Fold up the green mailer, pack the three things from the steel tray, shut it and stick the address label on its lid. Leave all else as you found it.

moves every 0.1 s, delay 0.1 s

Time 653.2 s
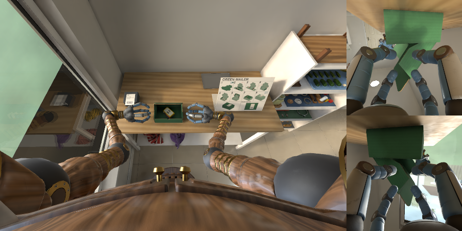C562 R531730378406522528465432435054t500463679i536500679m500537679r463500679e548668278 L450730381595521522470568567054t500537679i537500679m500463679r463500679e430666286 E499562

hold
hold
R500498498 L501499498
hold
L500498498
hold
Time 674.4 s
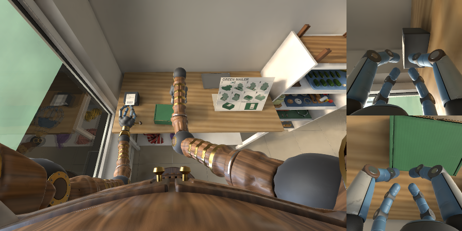C562 R510719400500600501428499570036t500472679i528500679m500528679r472500679e510651294 L407742398498505600570571497034t500526679i526500678m500473679r473500679e435674249 E499562

R503498499499505500500
hold
hold
L501500512t500499500m500501500r502500500
L501500524500500499500t500496500i496500500m500505500r505500500
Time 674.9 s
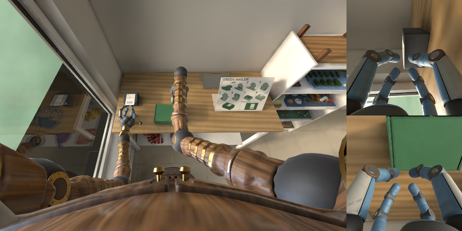C562 R511719400500600500434500575036t500472679i528500679m500528679r472500679e510650295 L407742398498505600571571497034t500526679i526500678m500473679r473500679e435674249 E499562

L500499524r506500500
L501500516t500495500i496500500m500505500r506500500
R502499498 L501499507t500495500i495500500m500506499r506500499
L501498501r506500499
Lt500495500i495500500m500505500r506500500
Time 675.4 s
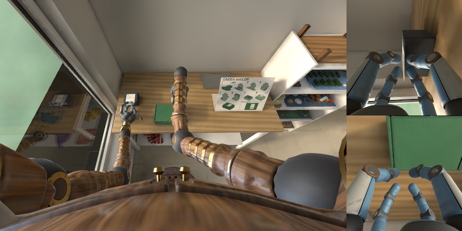C562 R511719399500600500434500575036t500472679i528500679m500528679r472500679e510650295 L407742407498505600571570497020t500520679i521500679m500480679r481500679e433673259 E499562

Lt500495500i495500500m500504500r505500500
Lt500495500i495500500m500504500r505500500
Lt500495500i495500500m500505500r506500500
Lt500495500i495500500m500505500r505500500
Lt500495500i495500500m500505500r506500500
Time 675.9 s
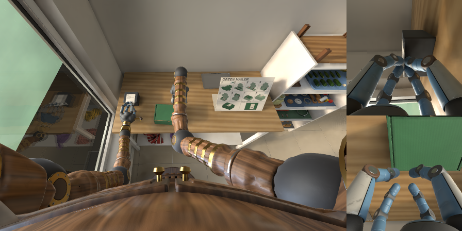C562 R511719399500600500434500575036t500472679i528500679m500528679r472500679e510650295 L407742408498506600571570497008t500513679i515500679m500485679r488500680e433673259 E499562

Lt500494500i499500500m500500499r506500499
Lt500495497i493500496m499507496r508500495
L501497499t500487491i480501488m499520488r521501486
L501489496499501500500t500480484i469501478m499531479r532501476
L501480490498501500500t500476483i467501476m499533476r535501473
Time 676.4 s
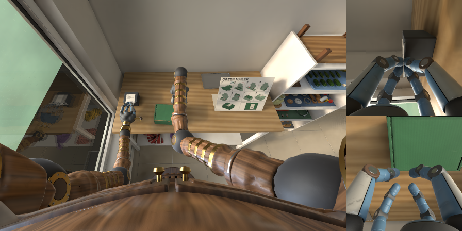C562 R511719399500600500434500575036t500472679i528500679m500528679r472500679e510650295 L407742407498506600571570497003t500511679i512499679m500488678r489500680e433673259 E499562

L501475485497500500500m500531477
L502477483497500500500t500479486i472501480m500528480r531500477
L502478483497500500500t500482489i476500484m500524484r528500481
L501480483496500500500t500484490i479500486m501521486r525500483
L501481483496500500500
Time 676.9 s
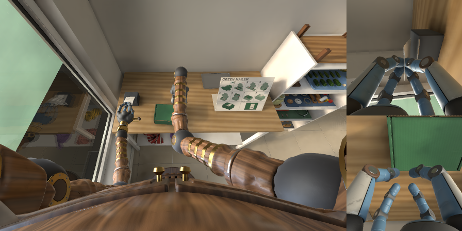C562 R511719400500600500434500575036t500472679i528500679m500528679r472500679e510650295 L407730400499513599571570492001t500510678i510500678m500489678r490500679e437674243 E499562

L501482484497500500500e495497476
L500488489
L501494496500500500500
Li479499486
hold
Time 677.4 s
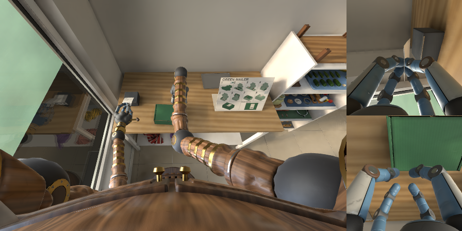C562 R511719400500600500434500575036t500472679i528500679m500528679r472500679e510650296 L408725394499518598571569489001t500510678i510500678m500489678r490500679e435673232 E499562

R501499499 L504498498
L520489495r526501482
L537480492500501501500
L545475490
L547474490501502500500
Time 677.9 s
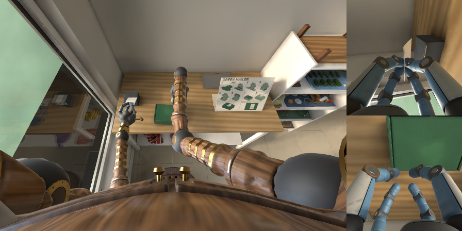C562 R511719399500600500434500575036t500472679i528500679m500528679r472500679e510650295 L418719392499518598571570488001t500510678i510500678m500489678r490500679e436672226 E499562

L547476491
L547479492m502521487
L548483492500502500500t500482488i476499484m502524484r529501479
L549489491t500484490i479499487m502521487r526501482
L547496490
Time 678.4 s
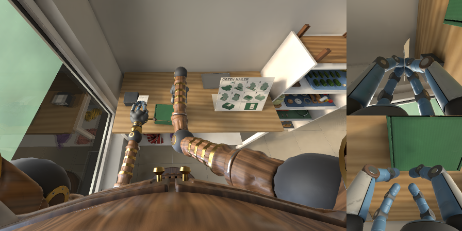C562 R511719400500600500434500575036t500472679i528500679m500528679r472500679e510650295 L445709387502518598571569486001t500510678i510500678m500489678r490500679e433670217 E499562

L544501491501501501500r527501482
L546509491501502501500
L547515491501502500500i479498486r527501481
L547518491501502500500
L546521491500502500500
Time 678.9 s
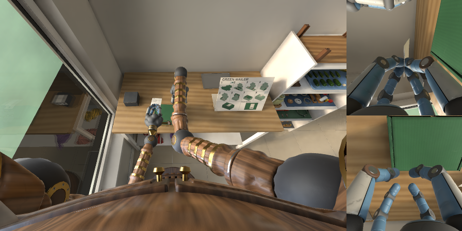C562 R511719400500600500434500575036t500472679i528500679m500528679r472500679e509650296 L470713382504517599570570485001t500510678i511500678m500489678r490500679e438670216 E499562

L545523491499502500500
L545523491499502500500i480498487r527502481
L532515493i479498486m502522486r528502480
L513505496500501500500
Lt500483489i477498485m502523485r530502479
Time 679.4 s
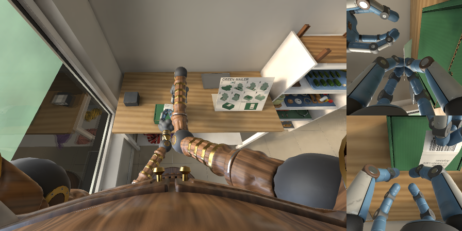C562 R511719400500600500434500575036t500472679i528500679m500528679r472500679e509650295 L490723377506517598569570483001t500510678i511500678m500489678r490500679e437672224 E499562

Lt500484490i480498487m502521487r527502481
hold
Lr528502480
L500504500
L500516500m503521487
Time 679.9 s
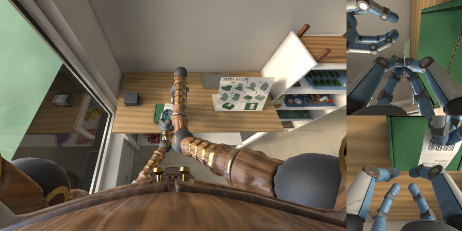C562 R511719400500600500434500575036t500472679i528500679m500528679r472500679e510650295 L491724377507517598569570483001t500510678i511500678m500489678r490500679e438672224 E499562

R495501498 L499524500498499500500i480497487
R480506495 L499518500493499500500
R467511492 L500510499488500500500m503521486r529502479
R465513491501500500500t500501500e489496495 L500505498487500501500t500482489i477498484m502524484r527500481
R469513492e489496496 L501502498489500501500t500480487i472501480m503526482r530500478
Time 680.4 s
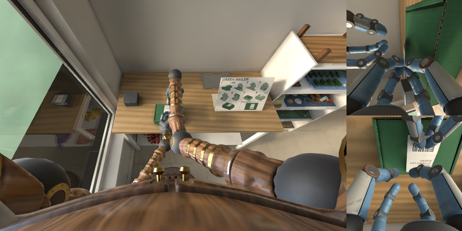C562 R501723398500600500434500575036t500472679i528500679m500528679r472500679e508650294 L490733377506529595569568475001t500510678i511499678m501489678r490500679e439672226 E499562

R477518493 L501501498489500500500t500478485i469501477m503529479r533500475
R487527494 L500502498489500500500t500481487i474501481m503525483r529501479
R494529495 L502502499490501501500t500482489i475500483m503523485r528501481
R499520497 Lt500483489i477500484m503521486r526501482
R501511498 L502500499498500500500t500481488i473500481m503524484r529501479
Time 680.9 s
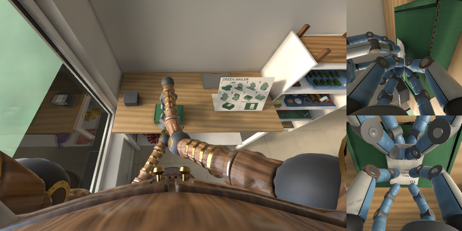C562 R491736395500600500434500575036t500473679i528500679m500528679r472500679e506649293 L490735377506546588568563462001t500510678i510500678m501489678r490500679e441672225 E499562

R501508498501500500500t500499500 Lt500483489i476500484m503521486r526501482
R501508498 Lt500481487i473500481m503524484r529501479
R501508498t500497501i501500501 Lt500479486i471500478m503527481r532500476
Rt500496502 Lt500478485i469500477m503528480r534500474
hold
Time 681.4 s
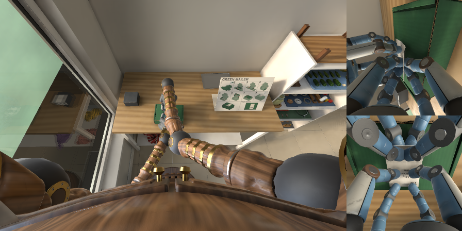C562 R491737396500600500434500575034t500474677i526500678m500527679r473500679e506649294 L490736377506548588568562462001t500510678i510500678m501489678r490500679e441672227 E499562

Rt500496502i502500502
Rt500496503m500501500 Lt499500500i506500501m500494501r501500500
Rt500495503i503500502
Rr499501500
Li506500500m500494500r501499499
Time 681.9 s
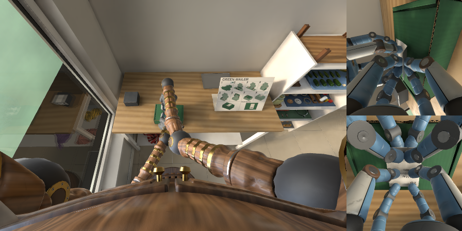C562 R491737396500600500434500575034t500474678i526499678m500527678r473500678e506649294 L490736378506548588568562462006t500511679i515499679m501485678r489501680e441672227 E499562

Rt500495503i504501502 Li506500500m500494500
Rm500502501 Li506500500m499494500
hold
Rt500494503i505501502
Rm500503502r498501502
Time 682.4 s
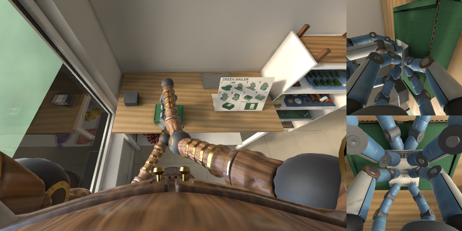C562 R491737396500600500434500575034t500473679i527499679m500527678r473500678e506649294 L490735378506547588568562462014t500512680i522499679m500478678r488501680e441672227 E499562

Ri505502502
hold
Rt500494502
Rt500493502
Rr497502501 L500499496
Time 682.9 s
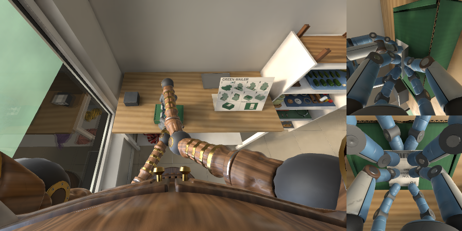C562 R491737396500600500434500575034t500473679i528500679m500527678r473500679e506649294 L490735378506547588568562462015t500512680i522499679m500478679r487500680e441672227 E499562

Rm500504502 L500498490
L500497485
L500497482
Rt500497502m500505502r496501502 L500495479t500494497
Rt500499501 L500488473e503493473
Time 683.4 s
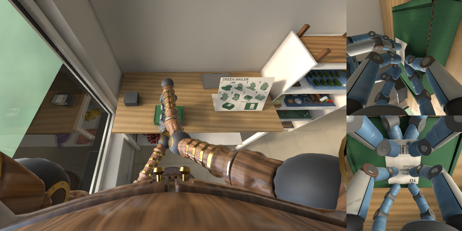C562 R491737395500600500434500575039t500468680i529500679m501526678r473501679e506649294 L490735372506547588568562462018t500516681i522499679m500478679r488501680e441671222 E499562

R502504499t500500501m499505502 L495486470t500497498
R502496499t500501501 L485485476
R501489494i501501500m499505502 L476484480
R499486482t500503499i498500499m500501500r500499500 L473483481
R499490471t500503498i497499499m500497499r502499499e501513472 L473483480
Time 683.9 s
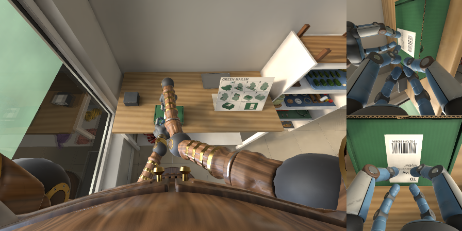C562 R491734393500600500434500575042t500469681i531501680m500531680r470502680e506650292 L481727359506548588568562461014t500511679i522499679m500478679r489498679e438667206 E499562

R500498466e504514471 L473483479
R500505471m500497499r502499499 L478485482
R501510485 L489492491
R501512496
R502512500
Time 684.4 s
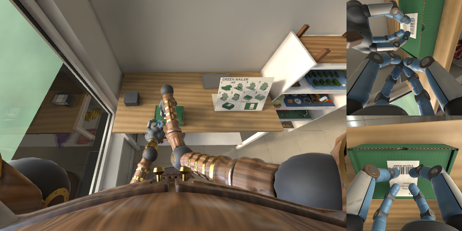C562 R491736382500600501434499575036t500472679i528500679m500528679r472500679e509658280 L471720352506547588568562461014t500511679i522499679m500478679r489498679e430662197 E499562

R501509500
hold
R502505497
Rm499502501r499502501 L501500499
hold
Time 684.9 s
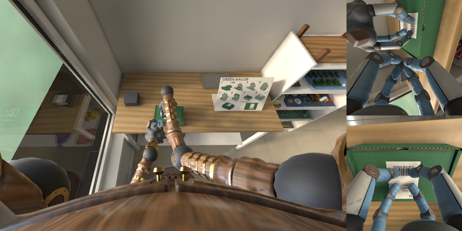C562 R490738382500600501434499575035t500473679i527500679m500527678r473499678e509658280 L471720352506547588568562462014t500511679i522499679m500478679r489498679e431662196 E499562

hold
hold
R503483498i500499500m499502501r499502501 L479492500t500508500i497501500m500503500r492502499
R508463497500500500500 L457485501t500511499i503501500m500497500r485502500
R520459497502500500500r501500500e504505491 L450482501t500516500i508500500m500492500r482501500
R535468495504500500500m501500500r501499500e512509488 L454483501t500512500
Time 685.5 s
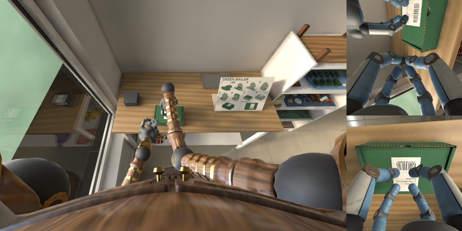C562 R493728381500600502434498575037t500472679i528500679m499528679r472501679e509658277 L458716353506548588568562462022t500520678i522500679m500478678r481500678e423661195 E499562

R545476495505500500500 L473489500
R550481496505500499500i500501500 L493495500
R552483496505500499500m500499500
R551483496506500500500
R549483496506500500500e527511489
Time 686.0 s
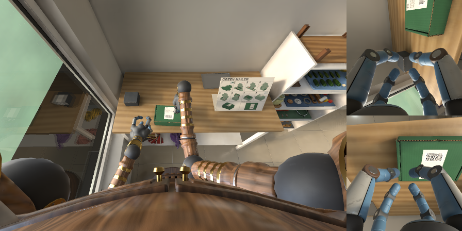C562 R518716380501599512434491575036t500472679i528500679m500528679r472500679e522666270 L449713354506547588568562462039t500529679i530500679m500470679r471500679e413658195 E499562

R545484496505500499500
R527489497503500499500
R509496498
hold
hold
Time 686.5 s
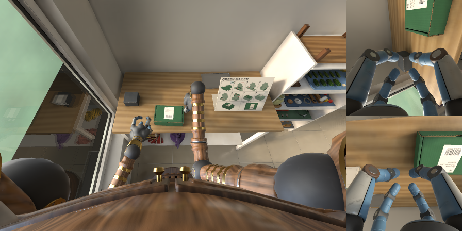C562 R533710379501598519434487574036t500472679i528500679m500528679r472500679e533670265 L448713354506547588568562462039t500529679i530500679m500470679r471500679e413658195 E499562

hold
hold
hold
L501500498
L501500498
hold
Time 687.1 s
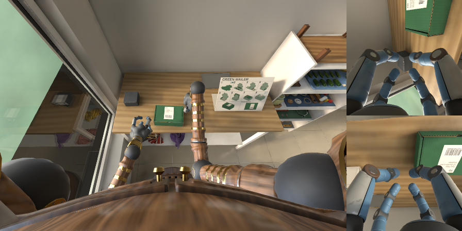C562 R533710379502598519434487574036t500472679i528500679m500528679r472500679e533670265 L448713354506547588568562462039t500529679i530500679m500470679r471500679e413658194 E499562

hold
hold
hold
hold
hold
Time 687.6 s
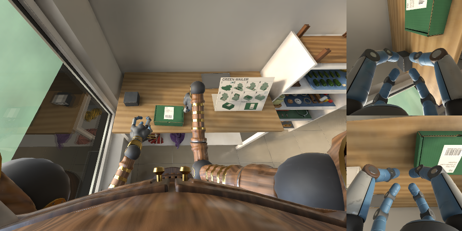C562 R533710379502598519434487574036t500472679i528500679m500528679r472500679e533670265 L448713353506547588568562462039t500529679i530500679m500470679r471500679e414658194 E499562

hold
hold
hold
hold
hold
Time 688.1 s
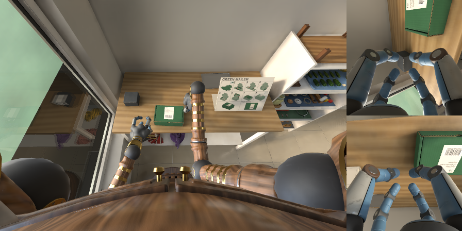C562 R533710379502598519434487574036t500472679i528500679m500528679r472500679e533670265 L448713353506547588568562462039t500529679i530500679m500470679r471500679e414658194 E499562

done
